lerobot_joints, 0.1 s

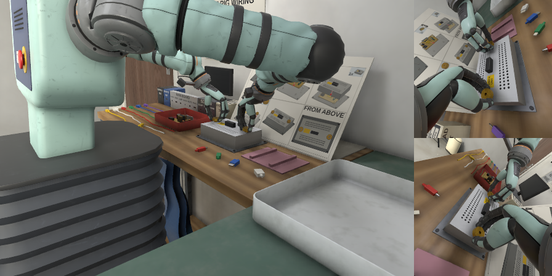R joints 70 51 -71 98 107 -55 -12, 479 -74 881, -1 -1 -100, 17 99 -2, 17, tips 12 25 104, 21 53 105, 6 54 105. L joints 70 54 -75 108 77 -52 34, 478 78 880, 0 2 -100, -58 82 1, 17, tips 12 -25 104, 20 -54 106, 5 -55 105. Torso joints 254. Base. Camera -141 -713 1144, 56 76 -32, 80 -60 -1
{"right_j1.pos": 69.6, "right_j2.pos": 51.1, "right_j3.pos": -71.4, "right_j4.pos": 97.6, "right_j5.pos": 107.3, "right_j6.pos": -55.0, "right_j7.pos": -12.4, "right_grip.pos": 21, "right_thumb_x.pos": 12.2, "right_thumb_y.pos": 24.6, "right_thumb_z.pos": 104.0, "right_index_x.pos": 21.4, "right_index_y.pos": 53.4, "right_index_z.pos": 105.2, "right_middle_x.pos": 5.6, "right_middle_y.pos": 54.2, "right_middle_z.pos": 104.7, "left_j1.pos": 69.8, "left_j2.pos": 54.0, "left_j3.pos": -74.7, "left_j4.pos": 108.1, "left_j5.pos": 76.8, "left_j6.pos": -52.0, "left_j7.pos": 34.0, "left_grip.pos": 21, "left_thumb_x.pos": 11.8, "left_thumb_y.pos": -24.8, "left_thumb_z.pos": 104.1, "left_index_x.pos": 20.4, "left_index_y.pos": -53.9, "left_index_z.pos": 105.8, "left_middle_x.pos": 5.1, "left_middle_y.pos": -54.5, "left_middle_z.pos": 105.2, "t1.pos": 253.8, "forward.pos": 0.0, "left.pos": 0.0, "turn_left.pos": 0.0}

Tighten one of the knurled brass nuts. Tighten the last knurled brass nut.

{"right_j1.pos": 69.2, "right_j2.pos": 53.7, "right_j3.pos": -73.7, "right_j4.pos": 107.6, "right_j5.pos": 78.1, "right_j6.pos": -52.1, "right_j7.pos": 32.5, "right_grip.pos": 2, "right_thumb_x.pos": 15.4, "right_thumb_y.pos": 40.5, "right_thumb_z.pos": 98.9, "right_index_x.pos": 19.2, "right_index_y.pos": 44.0, "right_index_z.pos": 102.2, "right_middle_x.pos": 5.1, "right_middle_y.pos": 48.3, "right_middle_z.pos": 102.3, "left_j1.pos": 70.9, "left_j2.pos": 52.3, "left_j3.pos": -73.9, "left_j4.pos": 98.1, "left_j5.pos": 107.6, "left_j6.pos": -52.0, "left_j7.pos": -13.2, "left_grip.pos": 3, "left_thumb_x.pos": 14.1, "left_thumb_y.pos": -40.6, "left_thumb_z.pos": 99.2, "left_index_x.pos": 18.5, "left_index_y.pos": -42.6, "left_index_z.pos": 102.5, "left_middle_x.pos": 4.9, "left_middle_y.pos": -46.4, "left_middle_z.pos": 102.6, "t1.pos": 253.7, "forward.pos": 0.0, "left.pos": -0.1, "turn_left.pos": 0.0}
